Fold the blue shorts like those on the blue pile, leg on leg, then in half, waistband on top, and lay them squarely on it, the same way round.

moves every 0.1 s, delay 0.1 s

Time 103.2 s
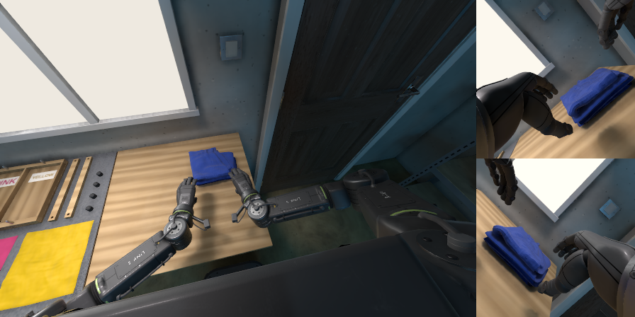C554 R497654333479584551464445575061t513503605i518576605m503576605r489577602l477576591e583598297 L456654323499583556504556417061t512497604i518424605m503424605r490424603l477423591e404615228 E489554

R514480495492500497500t500493500i500507500m500507500r500507500l499508497e518480505 L492480490491501500500t500507500i500493500m500493500r500493500l500495498
R515479497492500497500t500497500i500503500m500503500r500503500l500504498e518479505 L491479490491501500500t500503500i500498500m500498500r500498500l500498499
R515479497492499498500t500494500i500506500m500507500r500507500l500506497e517479504 L491479491492501500500t500508500i500493500m500493500r500493500l500494497
R515479498493499498500t500497500i500503500m500503500r500503500l500503499 L491479492492501500500t501503500i500498500m500497500r500497500l500497499
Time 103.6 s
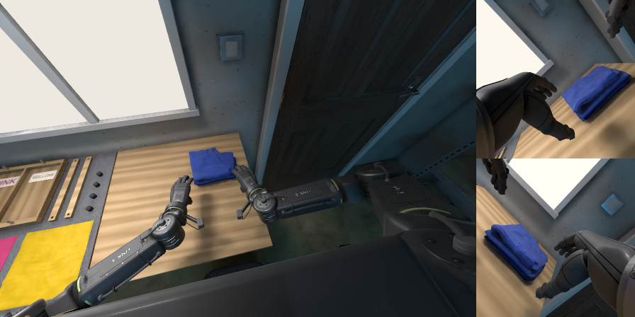C554 R501649331481588544463452580072t512497605i518582605m503581605r489582602l477582589e587594298 L454649320499588548504548412071t512502605i518419605m503419605r489419603l477419589e400612228 E489554

R514480498494500498500t500495499i500505499m500506500r500506500l500504498 L491480493493501500500t501506499i500495499m500494500r500494499l500495498
R513481499494500498500i500503500m500503500r500503500 L491481494493501500500t500502500m500497500r500497499l500498499
R512483500495500498500t500496499i500504499m500505500r500504500l500503498 L491483495494501501500t500504499i500495499m500495500r500495500l500497498
R510485500495500498500 L492485495495501501500r500497500
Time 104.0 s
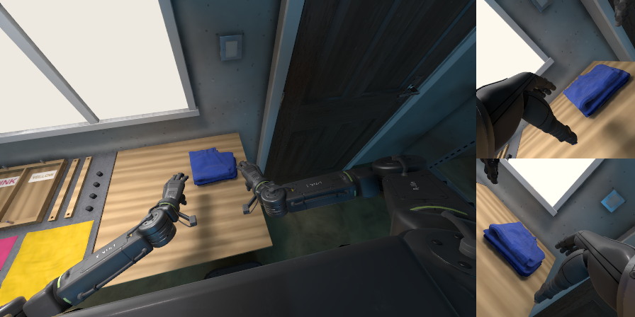C554 R505643331483591537461459583081t512492604i518587605m503587606r489588602l477586587e593587298 L451643318500591541503541409081t513508604i518413605m503413605r489413602l477415587e394607230 E489554

R507489500 L495489497497500500500
L498494497498500500500
Lt500501500
L500499499
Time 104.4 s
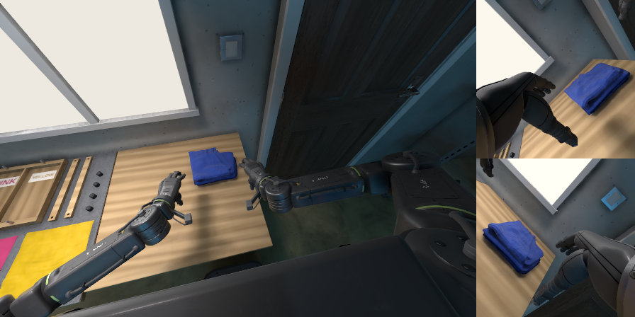C554 R507640331484593534461463584081t512490603i518589604m503590606r489590602l477585587e596584298 L449639317499593537502537407081t513510603i518411604m503411605r489410602l477414587e391604230 E489554

hold
hold
hold
hold
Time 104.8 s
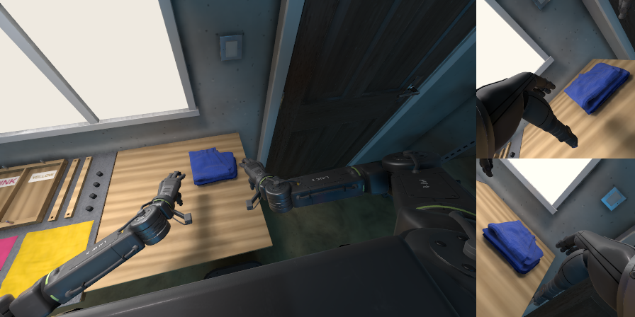C554 R507640331484593534461463584081t512490603i518589604m503590606r489590602l477585587e596584298 L449639317499593537502537407081t512511603i518411604m503411605r489410602l477414587e391604231 E489554

hold
hold
hold
hold
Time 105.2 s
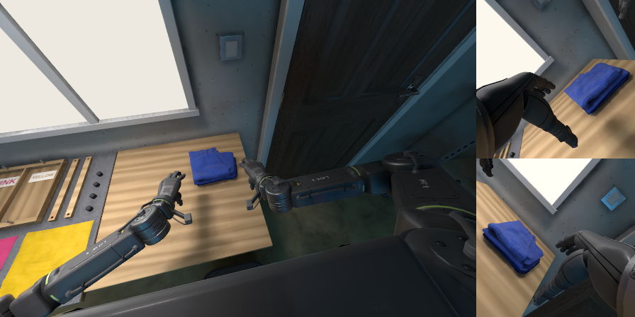C554 R507640331484593534461463584081t512490603i518589604m503590606r489590602l477585587e596584298 L449639317499593537502537407081t512511603i518411604m503411605r489410602l477414587e391604231 E489554

done
